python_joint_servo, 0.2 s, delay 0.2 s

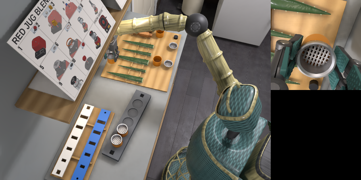R joints 133 13 35 73 -35 -74 103, 878 -113 964, -2 -1 -100, 96 28 -2, 56. Torso joints 433. Base. Camera 145 605 2223, 31 -41 -86, -80 -60 0
arm.servo_j([2.325, 0.232, 0.609, 1.280, -0.609, -1.291, 1.797])
arm.gripper.move(0.056)
torso.move(0.433)
base.move(0.000, 0.000, 0.000)

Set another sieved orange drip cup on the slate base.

arm.servo_j([2.427, 0.212, 0.634, 1.472, -0.582, -1.225, 1.922])
arm.gripper.move(0.051)
torso.move(0.434)
